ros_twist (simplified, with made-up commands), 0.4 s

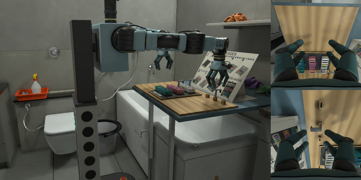R 602 -187 102, 0 0 -100, -100 0 0, 44, tips 19 -31 131, 19 30 131, -19 30 131, -19 -29 131. L 467 204 148, 0 0 -100, 100 1 0, 64, tips 19 40 131, 19 -40 131, -19 -40 131, -19 39 131. Base. Camera -218 -1133 380, 33 91 -26, 94 -34 0

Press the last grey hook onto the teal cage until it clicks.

right_twist: {linear: {x: 0.001, y: 0.000, z: -0.005}, angular: {x: 0.00, y: 0.00, z: 0.00}}
right_gripper: {position: 0.044}
right_thumb: {thumb_x: 0.000, thumb_y: 0.000, thumb_z: 0.000}
right_index: {index_x: 0.000, index_y: 0.000, index_z: 0.000}
right_middle: {middle_x: 0.000, middle_y: 0.000, middle_z: 0.000}
right_ring: {ring_x: 0.000, ring_y: 0.000, ring_z: 0.000}
left_twist: {linear: {x: 0.000, y: 0.000, z: 0.000}, angular: {x: 0.00, y: 0.00, z: 0.00}}
left_gripper: {position: 0.064}
left_thumb: {thumb_x: 0.000, thumb_y: 0.000, thumb_z: 0.000}
left_index: {index_x: 0.000, index_y: 0.000, index_z: 0.000}
left_middle: {middle_x: 0.000, middle_y: 0.000, middle_z: 0.000}
left_ring: {ring_x: 0.000, ring_y: 0.000, ring_z: 0.000}
cmd_vel: {linear: {x: 0.000, y: 0.000}, angular: {z: 0.000}}
